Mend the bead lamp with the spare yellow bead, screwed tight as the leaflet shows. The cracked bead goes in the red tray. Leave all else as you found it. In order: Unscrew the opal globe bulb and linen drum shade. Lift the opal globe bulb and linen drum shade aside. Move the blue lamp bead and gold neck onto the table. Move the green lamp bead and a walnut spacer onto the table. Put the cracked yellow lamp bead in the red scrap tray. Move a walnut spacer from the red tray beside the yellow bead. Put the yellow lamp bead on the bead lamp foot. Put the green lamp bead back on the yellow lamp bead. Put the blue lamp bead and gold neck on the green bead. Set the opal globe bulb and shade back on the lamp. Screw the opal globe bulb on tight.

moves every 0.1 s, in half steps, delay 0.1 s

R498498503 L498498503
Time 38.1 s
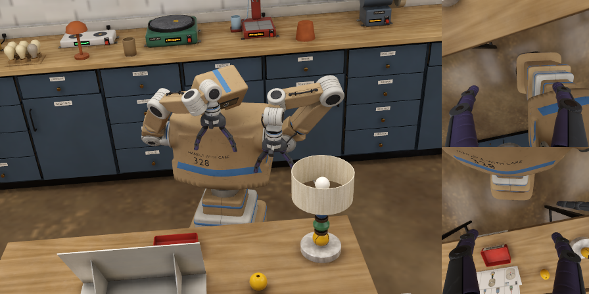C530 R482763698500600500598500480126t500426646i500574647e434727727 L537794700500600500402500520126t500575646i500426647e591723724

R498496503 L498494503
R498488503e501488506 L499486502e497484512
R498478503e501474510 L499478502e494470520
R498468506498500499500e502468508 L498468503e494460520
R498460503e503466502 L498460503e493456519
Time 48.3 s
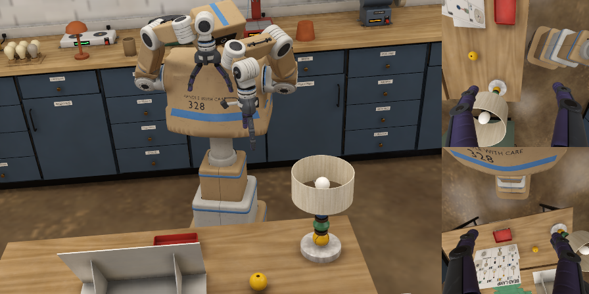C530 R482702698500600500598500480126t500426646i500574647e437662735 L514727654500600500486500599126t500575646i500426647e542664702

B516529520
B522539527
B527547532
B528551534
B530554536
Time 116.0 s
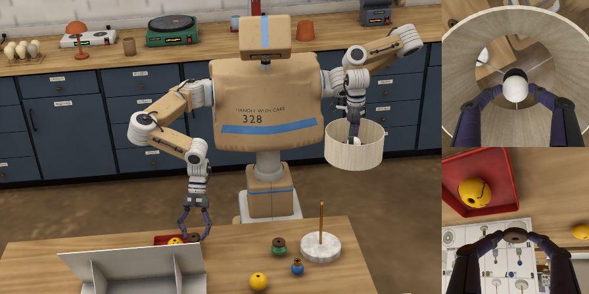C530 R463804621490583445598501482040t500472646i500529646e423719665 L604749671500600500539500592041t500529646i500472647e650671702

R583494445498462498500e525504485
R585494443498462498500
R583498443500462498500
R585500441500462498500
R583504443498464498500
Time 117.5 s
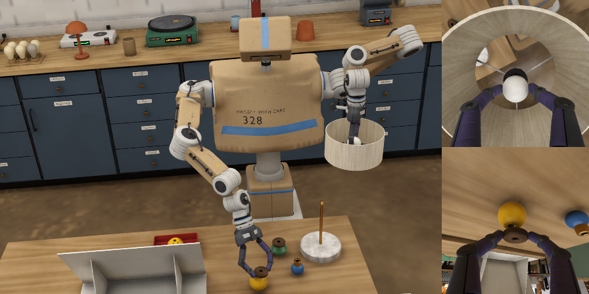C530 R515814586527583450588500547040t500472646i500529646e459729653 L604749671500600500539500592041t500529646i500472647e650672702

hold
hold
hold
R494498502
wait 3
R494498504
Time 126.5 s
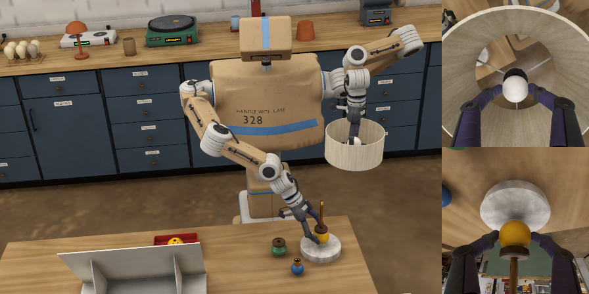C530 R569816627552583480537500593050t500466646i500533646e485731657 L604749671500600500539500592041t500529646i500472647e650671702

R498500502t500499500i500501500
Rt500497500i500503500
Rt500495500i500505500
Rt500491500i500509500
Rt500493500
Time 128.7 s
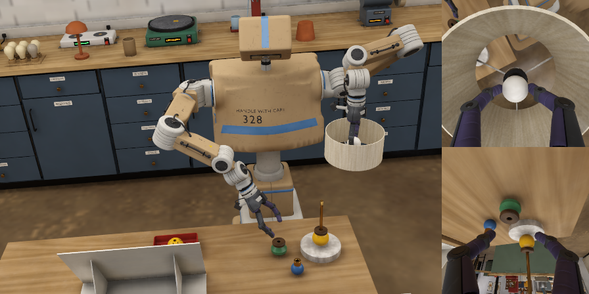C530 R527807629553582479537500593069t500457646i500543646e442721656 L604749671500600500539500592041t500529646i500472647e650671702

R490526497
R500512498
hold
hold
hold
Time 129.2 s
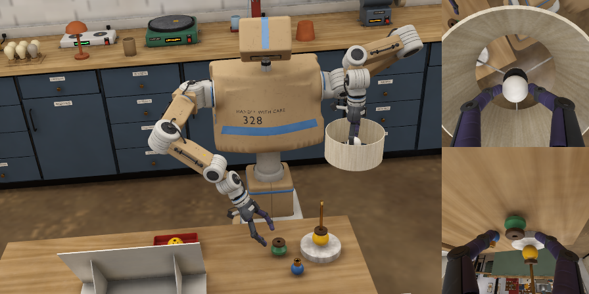C530 R524813628553583479537500593069t500457646i500543646e442724656 L604749671500600500539500592041t500529646i500472647e650672702

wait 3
R500498500
hold
R500496502
hold
hold
R506510500
R516522497
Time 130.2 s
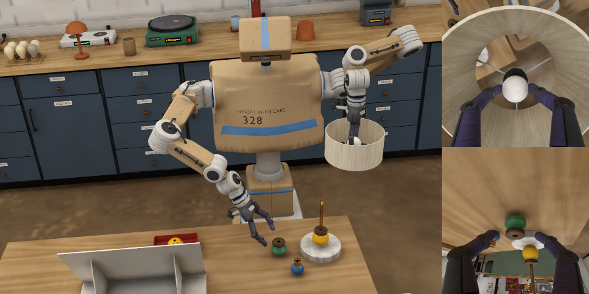C530 R524812628553583479537500593069t500457646i500543646e442724656 L604749671500600500539500592041t500529646i500472647e650672702

R522530495
R526536493t500505500i500495500
R522534495
R518526495t500505500i500495500
R512518495t500505500i500495500
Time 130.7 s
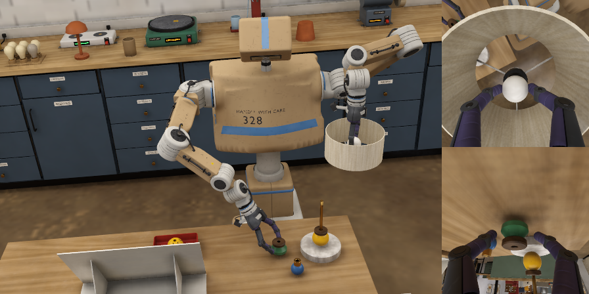C530 R530821626553583480537499593062t500460646i500540646e449731655 L604749671500600500539500592041t500529646i500472647e650672702

R506512498t500505500i500495500
R502504500t500505500i500495500
Rt500499500i500495500
Rt500502500i500497500
Rt500508499i500489498
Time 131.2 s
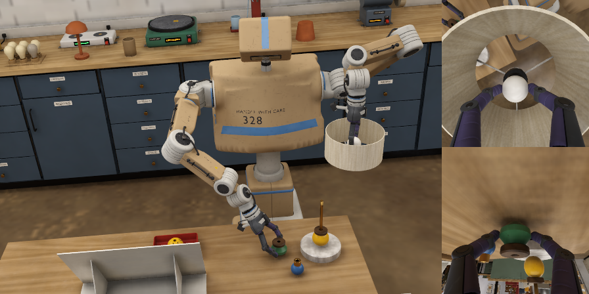C530 R532825625553583479537500593053t500464646i500534647e452734655 L604749671500600500539500592041t500529646i500472647e650672702

R498496502t500514497i500483496
R498484502t500514497i500480495
R500468502t500515497i500479495
R502442502
R508422504e498444494
R522406503
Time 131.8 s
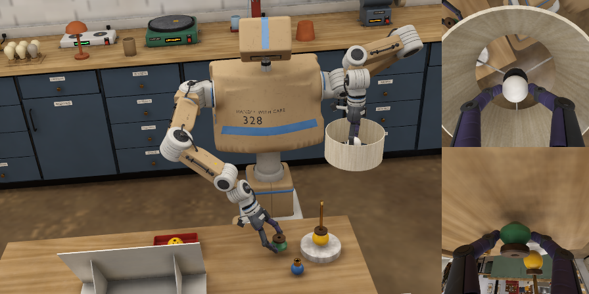C530 R533816625553582479537500593050t500467646i500533646e451726654 L604749671500600500539500592041t500529646i500472647e650672702

R536400502
R546404503
R552406505
R554408505
R558406505e554440507
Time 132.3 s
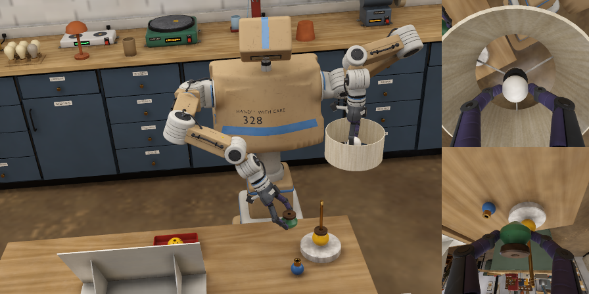C530 R543793626552583479537500593050t500467646i500533646e457713653 L604749671500600500539500592041t500529646i500472647e650672702

R558408505
R560412505
R564428505
R566446504
R550476503
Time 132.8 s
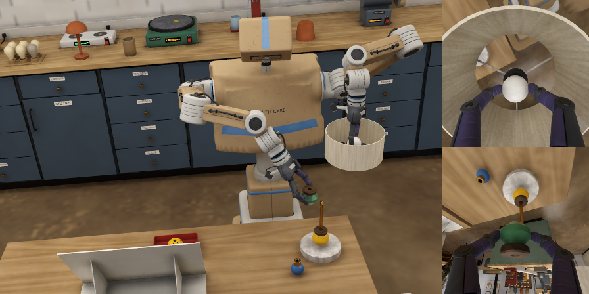C530 R560770626552583480537500593050t500467646i500533646e472699656 L604749671500600500539500592041t500529646i500472647e650672702

R534498504
R514506503
hold
hold
hold
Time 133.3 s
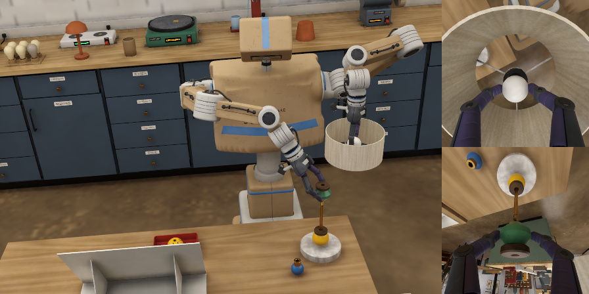C530 R569769626552583480537500593050t500467646i500533646e480699658 L604749671500600500539500592041t500529646i500472647e649671702

hold
hold
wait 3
R494498504
hold
R494502504
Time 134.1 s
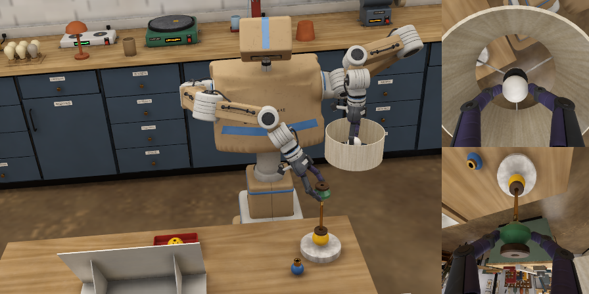C530 R568769627552583479537500593050t500467646i500533646e480699658 L604749671500600500539500592041t500529646i500472647e650672702

R496506504
R496508502
R498506502
R498506502
R498504504
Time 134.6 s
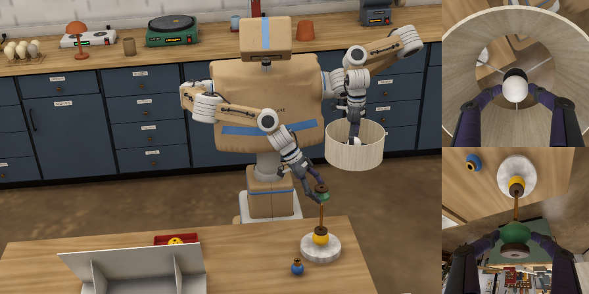C530 R568771627552583479537500593050t500467646i500533646e480700657 L604749671500600500539500592041t500529646i500472647e650672702

hold
hold
R496510502
R496524502
R498530502
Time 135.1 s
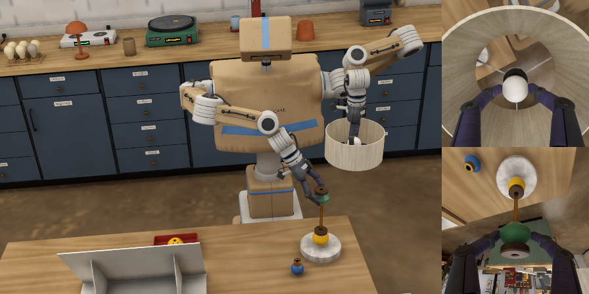C530 R568774627553583479537500593050t500467646i500533646e480702657 L604749671500600500539500592041t500529646i500472647e650671702

R496536502
R496538502
R496544502e510526497
R496556502
R496566502
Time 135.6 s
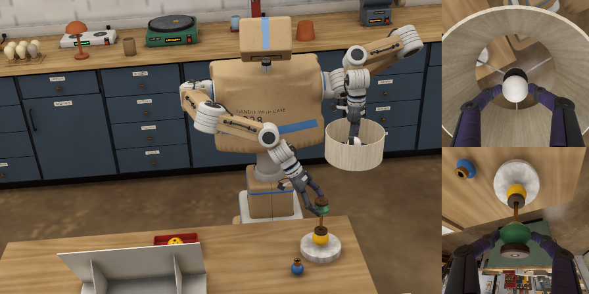C530 R568786627552583480537500593050t500467646i500533646e481708656 L604749671500600500539500592041t500529646i500472647e650672702

R496562502
R496552504
R496534504
R496518502t500511498i500484497
R496506502t500504499i500495499
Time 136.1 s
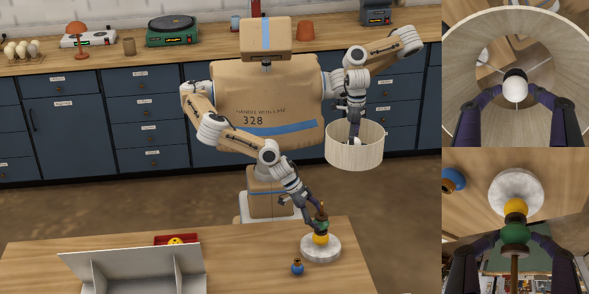C530 R568801627553583480537500593050t500467646i500533646e482719655 L604749671500600500539500592041t500529646i500472647e649672702

R496500502t500499500i500501500
Rt500497500i500503500
Rt500495500i500505500
Rt500492500i500508500
Ri500506500
Rt500496500i500503500
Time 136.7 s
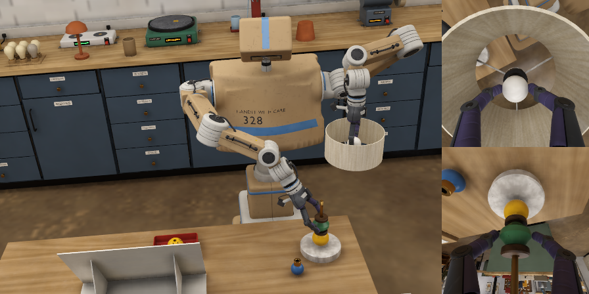C530 R568801627553583479537500593063t500460646i500540647e482720655 L604749671500600500539500592041t500529646i500472647e649672702

Rt500499500
hold
hold
R488494507
R475488511
R459482518
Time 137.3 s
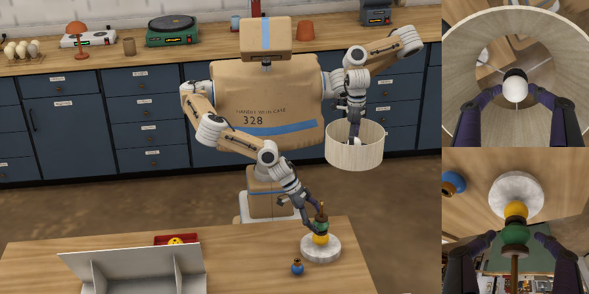C530 R567801627552583479537500593067t500458646i500542647e481720655 L604749671500600500539500592041t500529646i500472647e650672702

R449480519t500505500i500495500
R440488505500502500500e451484491
R437500487500506500500t500502500i500497500e454492495
R436512463500510500500t500506499i500491499
R437524445500512500500t500503500i500496500
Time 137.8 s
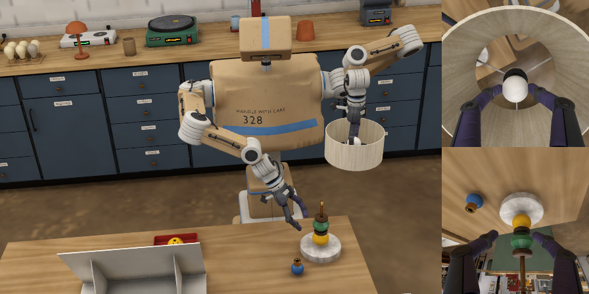C530 R552799627552582477540500592059t500462646i500538647e468715653 L604749671500600500539500592041t500529646i500472647e650671702

R442532435500514500500t500508499i500490498
R450536435500516500500t500498500i500503500
R459536438500514500500
R469536446500510500500t500496501i500506501
R486530465
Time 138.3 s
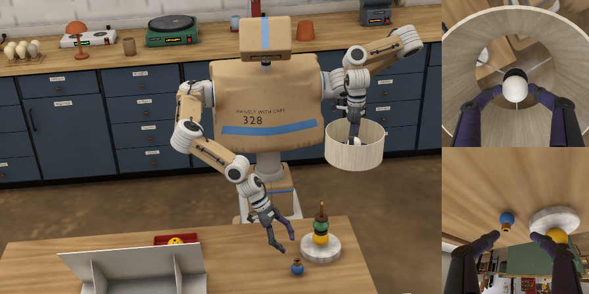C530 R538810608548583471552499585055t500463646i500535646e461725653 L604749671500600500539500592041t500529646i500472647e650672702

R499520484
R502508496
R500500502
hold
hold
hold
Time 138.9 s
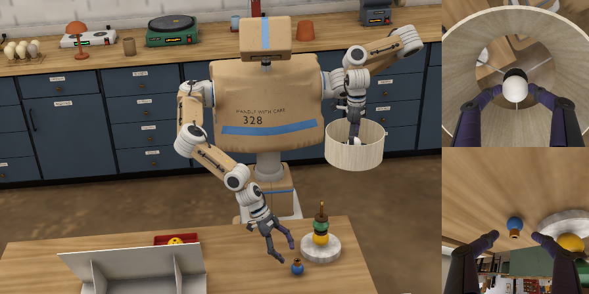C530 R538813605548583471552500585056t500463646i500536646e463727653 L604749671500600500539500592041t500529646i500472647e650672702

R506508498
R514522491
R519532487
R523536487t500505500i500495500
R519530489
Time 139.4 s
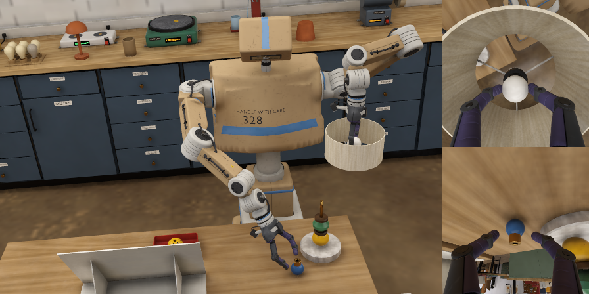C530 R542819603548583471552499585056t500463646i500536646e469732654 L604749671500600500539500592041t500529646i500472647e650672702

R514524491t500505500
R510516495t500505500i500495500
R506510498t500506500i500495500
R502504500t500506500i500495500
Rt500506500i500495500
